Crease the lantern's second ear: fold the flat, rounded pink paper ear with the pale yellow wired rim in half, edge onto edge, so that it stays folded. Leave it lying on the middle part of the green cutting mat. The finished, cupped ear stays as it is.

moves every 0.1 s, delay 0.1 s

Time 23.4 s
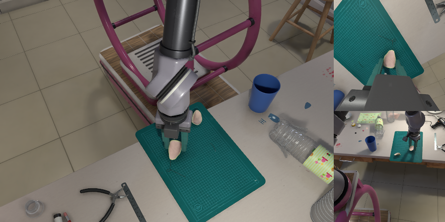C554 R501677351505600498402505520032e509525392

R501498500500500503500
R499498501500500503497
R501498501501500503500
R501498501500500502497
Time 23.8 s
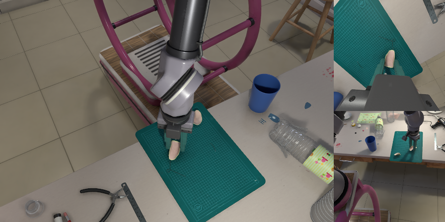C554 R501676351501600499402501520026e514525392

hold
R501499502500500500500
hold
hold
R501499501500500500497
R501499501500500500509
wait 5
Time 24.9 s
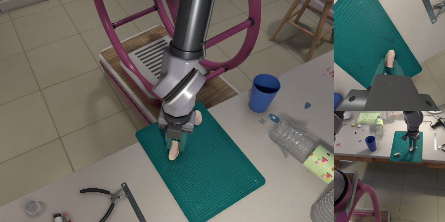C554 R501676351500600500402500521023e516525392

R501498501500500500508
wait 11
R500499501500500500500
hold
R500499501500500500508
hold
hold
hold
hold
hold
R501498501500500500510
R501499501500500500505
R502499501500500499500
hold
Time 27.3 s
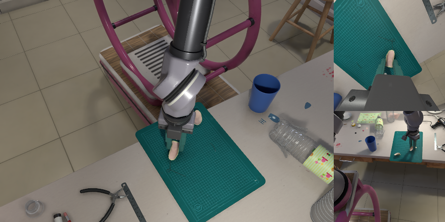C554 R501676351499600500402499520021e516526392

hold
hold
hold
hold
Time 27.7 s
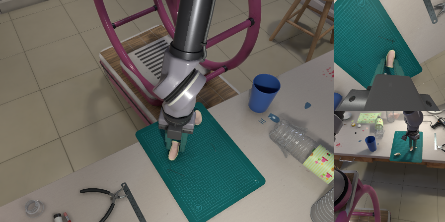C554 R502676350500600500402500520026e516526392

R499498502
R499499502
hold
R500500500
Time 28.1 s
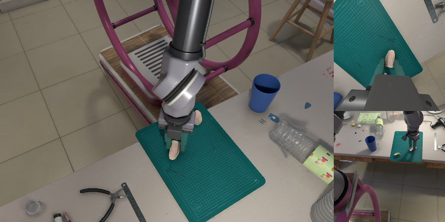C554 R501677351500600500402500520026e516526392

R500500501499500500516
R500500501
R500499501
R500499501
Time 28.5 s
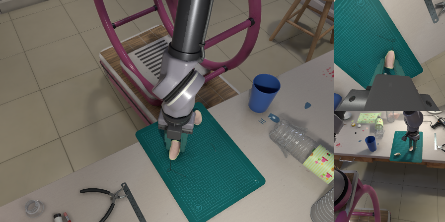C554 R501677351500600499402500520028e515526392

hold
R500501501
R500502501
R500503501
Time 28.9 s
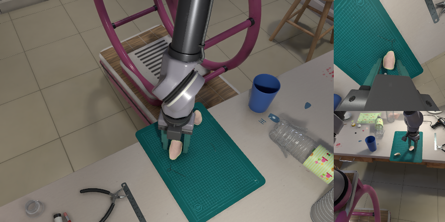C554 R501678351500600499402500520042e515526392

R500502501
R500501501
hold
hold
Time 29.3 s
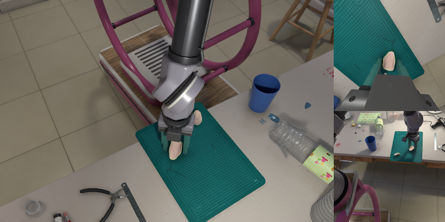C554 R501679351500600499402500520042e515528391

hold
R501499502
R502499503500501500497
hold
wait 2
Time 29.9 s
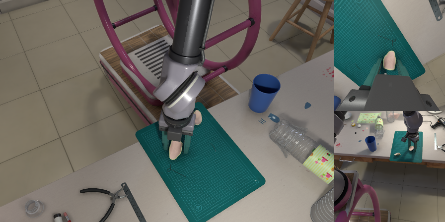C554 R502680351500600499402500521042e515528391

hold
R500498501500500500497
hold
R500498501500500500497
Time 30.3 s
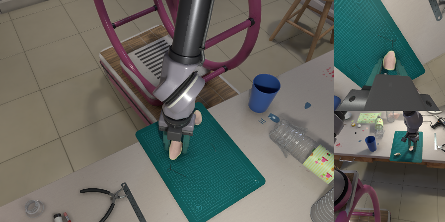C554 R502679351500600500402500521036e515528391

hold
R500499501500500500497
hold
R500499502500500500497
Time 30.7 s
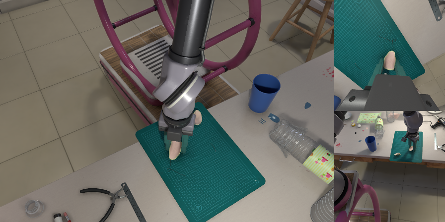C554 R502680351500600500402500521030e515528391

hold
R500498501
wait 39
R501498501
R501497501
hold
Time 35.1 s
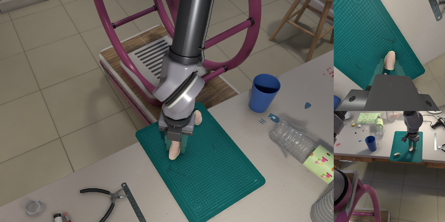C554 R502679351500600500402500521027e515528391

R500497501
R500497501
R500497501
R500497501
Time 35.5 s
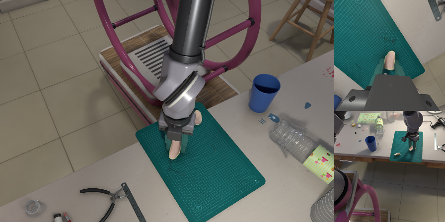C554 R502679351500600500402500521027e515527391

R500497501500500500497
R500497501500500500509
hold
R500498501499500500497
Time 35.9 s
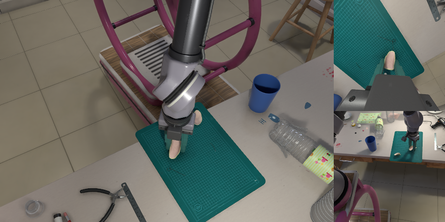C554 R501678351500600500402500521026e515527391

hold
R500498502
hold
R500498501
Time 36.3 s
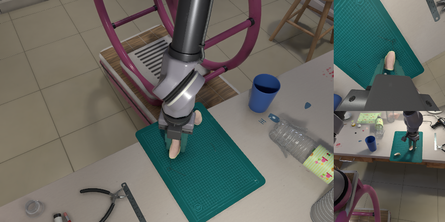C554 R501678351500600499402500521026e515526392

hold
R501498501500500500497
hold
hold
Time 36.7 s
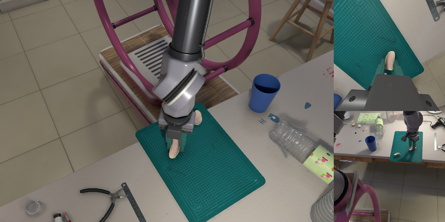C554 R501678351500600499402500521021e515526392

R500498501500500500497
hold
hold
hold
R500498501500500500497
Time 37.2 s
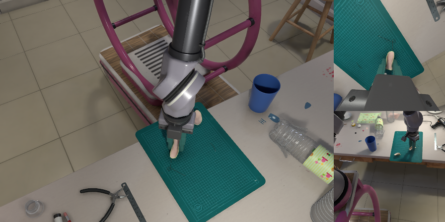C554 R502678351500600500402500521018e515526392

R500498501500500500496
R500498501500500500509
hold
R500498501500500501497
R500498501500500501496
R500498501500500501509
hold
R500498501
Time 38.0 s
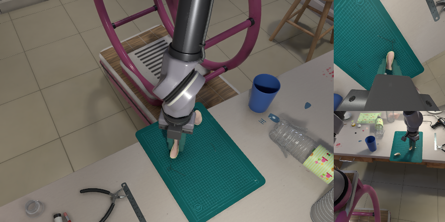C554 R502678351500600500402500522017e515526392

R500498501500500500500
R500498501500500500497
R500498501500500500509
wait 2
R501499501500500500497
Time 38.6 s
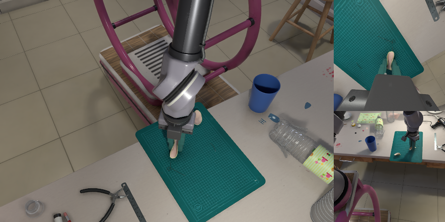C554 R501678351500600500402500522013e515526392

hold
hold
R501500501500499500509
R501500502500498500520
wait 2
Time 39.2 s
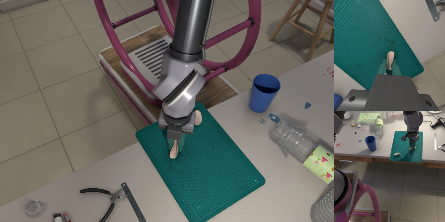C554 R501678351500600500402500522013e515526392

hold
hold
R500501501
R500502501
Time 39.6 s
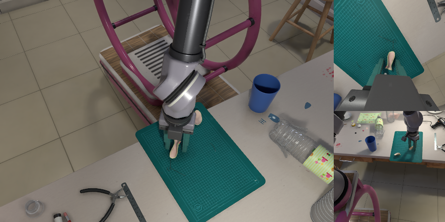C554 R502678351500600500402500520034e515527391

R499501500
R499500501
R500499501
hold
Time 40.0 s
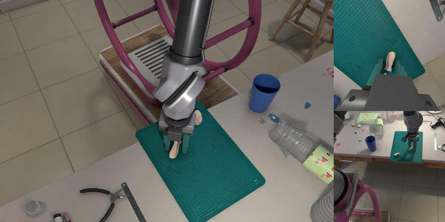C554 R502680351500600500402500520035e515528391

hold
R500498501500504500500
R501498501500508500500
R502499501500510500500
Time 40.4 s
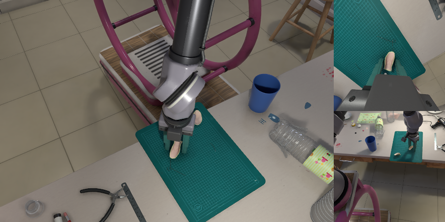C554 R502679351500600500403500524035e515528391

R503499501499509500500
R501499501499505500500
R500498501500502500500
hold
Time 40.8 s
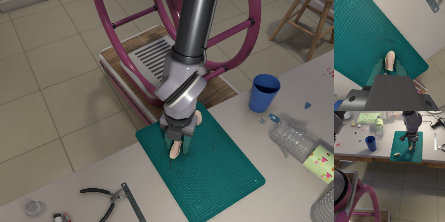C554 R502680351500600500406500534035e517528391

R500498501500500500497
R500498501500500500496
hold
hold
R500499501500500500497
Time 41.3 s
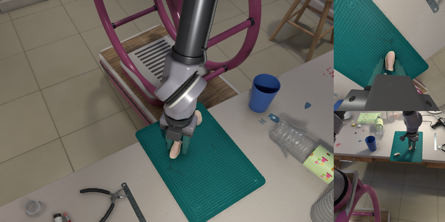C554 R502679351500600500406500534031e517528391

hold
R500499501500500500497
hold
R500498501499500500497
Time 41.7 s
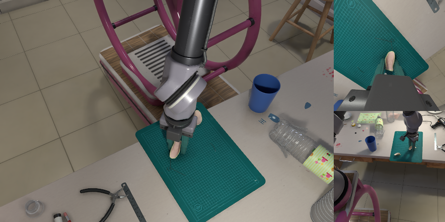C554 R502680351500600500406500534025e517528391

hold
R500498501500500500497
hold
R501499501500500500497
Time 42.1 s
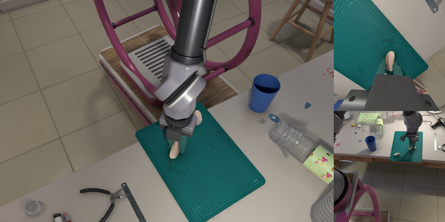C554 R502680351500600500406500534019e517528391

hold
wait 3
R500498501
hold
R500497501
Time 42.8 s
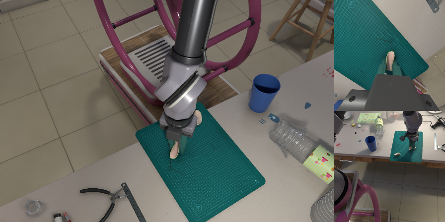C554 R502680351500600500406500534016e517528391

hold
R500497501
R500497501
R500496501
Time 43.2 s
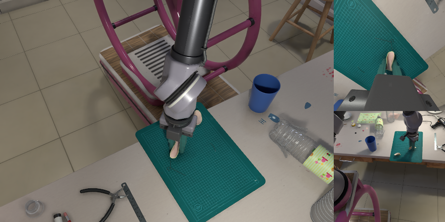C554 R502679351500600500406500534016e517528391

hold
R500497501
R500498501500500500497
R500498501500500500496
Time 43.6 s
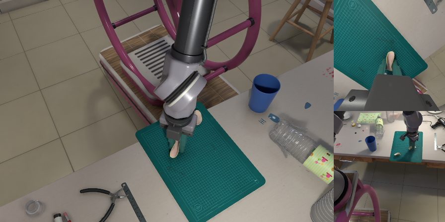C554 R502678351500600500406500534016e517527391

R500498501500500500509
hold
R501498501500500500497
hold
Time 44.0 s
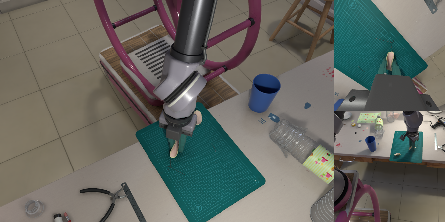C554 R502678351500600500406500534013e517527391

hold
hold
hold
hold
R501498501499500500497
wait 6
R502497501500500500497
hold
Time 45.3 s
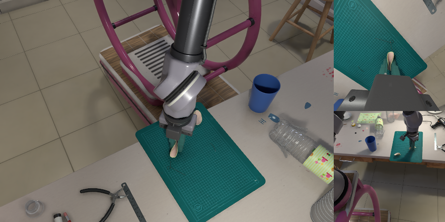C554 R502678351500600500406500534009e517527392

hold
hold
hold
hold
hold
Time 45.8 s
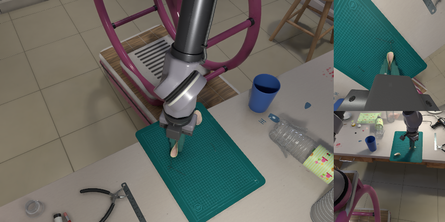C554 R502678351500600500406500534006e517527392

R500498501
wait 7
R500499501500500500524
hold
hold
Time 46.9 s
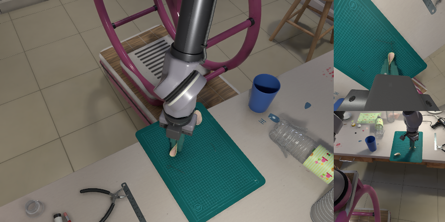C554 R502678351500600500406500534004e517527392

hold
hold
hold
hold
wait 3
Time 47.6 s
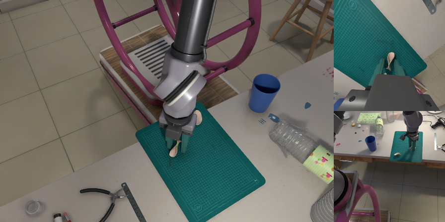C554 R502678351500600500406500534028e517527392

R501497501
R501496501
R501493501
R501490501
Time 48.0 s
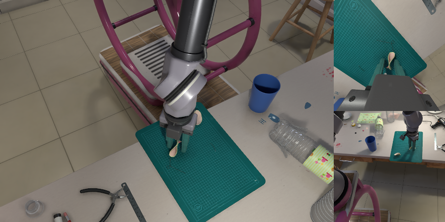C554 R502677351500600500406500534028e517526392

R500488501
R500486500
R500488500
R501490499
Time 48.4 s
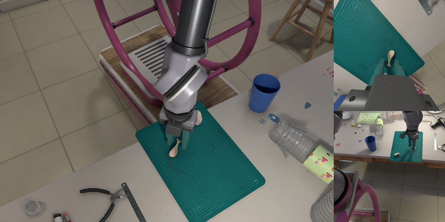C554 R502674351500600500406500534028e518524393

R501497502
hold
hold
hold
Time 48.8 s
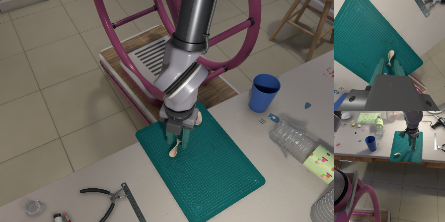C554 R502672351500600500406500534028e518522394

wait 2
R499497502500500500496
R498496502
R497496503500500500496
R497497503
R497498503
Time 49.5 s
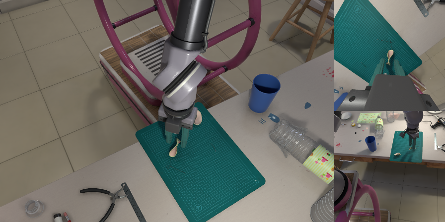C554 R502672352500600500406500534028e517521394

R497499502500500500496
R498499502
R499499501500500500496
R500499501
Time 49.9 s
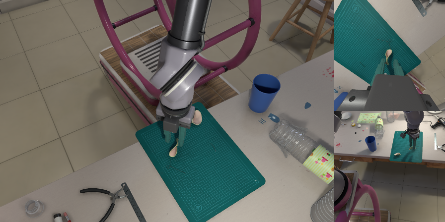C554 R500672352500600500406500534024e516521394

R500499501500500500496
hold
R500499501499500500496
hold
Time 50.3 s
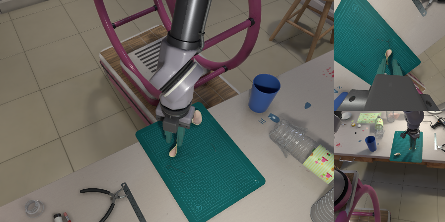C554 R500672352500600500406500534018e516521394

R500499502500500500496
hold
R500498502500500500496
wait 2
R499498502500501501496
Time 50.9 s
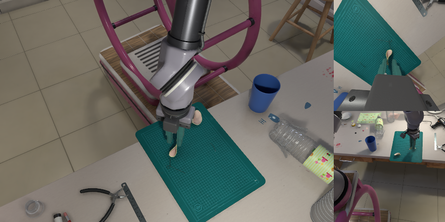C554 R501672352501600500406501534014e516521394

hold
R499498502500501501497
R499498502500500501507
R500498502
R500497502
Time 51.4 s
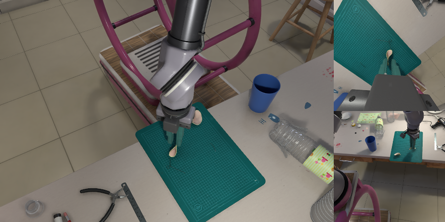C554 R501672352501600500406501535011e516521394

R500495502
R499494502
R500495501500500500500
R500497501500500500496
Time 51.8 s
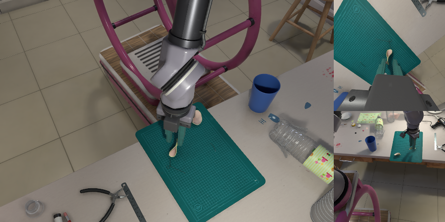C554 R501671352500600500406500534019e517521394

hold
R499499502500500500496
R499499502500500500496
hold
